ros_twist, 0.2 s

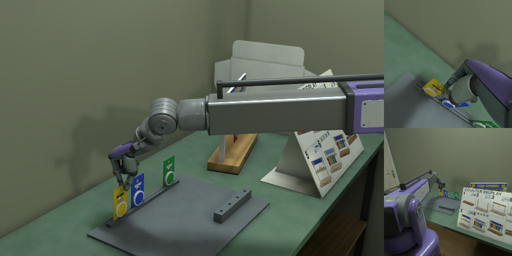R 822 378 102, 0 0 -100, 100 0 0, 0, tips 16 41 122, 17 54 121, 6 36 84, -8 30 72, -17 31 64. Base. Camera 79 1247 697, 50 -79 -36, -84 -54 2

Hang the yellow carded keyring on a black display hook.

twist: {linear: {x: 0.004, y: 0.000, z: 0.002}, angular: {x: 0.00, y: 0.00, z: 0.00}}
gripper: {position: 0.000}
thumb: {thumb_x: 0.000, thumb_y: 0.000, thumb_z: 0.000}
index: {index_x: 0.000, index_y: 0.000, index_z: 0.000}
middle: {middle_x: 0.005, middle_y: -0.002, middle_z: -0.005}
ring: {ring_x: 0.000, ring_y: -0.003, ring_z: -0.009}
little: {little_x: 0.001, little_y: 0.000, little_z: -0.010}
cmd_vel: {linear: {x: 0.000, y: 0.000}, angular: {z: 0.00}}
